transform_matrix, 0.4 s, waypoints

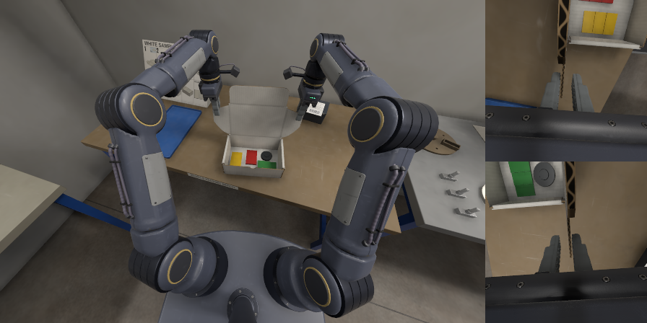R 576 -159 203, -6 7 -100, 100 1 -6, 15. L 575 162 202, -6 -7 -100, -100 0 6, 15. Base. Head 6 54. Camera 46 7 613, 58 6 -82, 10 -99 0
right matrix: -0.003 0.998 -0.061 0.576 0.997 0.008 0.074 -0.159 0.074 -0.060 -0.995 0.203; gripper: 0.015
left matrix: 0.006 -0.998 -0.060 0.575 -0.998 -0.002 -0.069 0.162 0.069 0.061 -0.996 0.202; gripper: 0.015
base: 0.000 0.000 0.000
head: 0.100 0.951

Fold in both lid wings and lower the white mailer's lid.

right matrix: -0.003 0.998 -0.060 0.576 0.997 0.008 0.074 -0.159 0.074 -0.060 -0.995 0.203; gripper: 0.000
left matrix: 0.005 -0.998 -0.060 0.575 -0.997 -0.001 -0.071 0.162 0.071 0.060 -0.996 0.202; gripper: 0.000
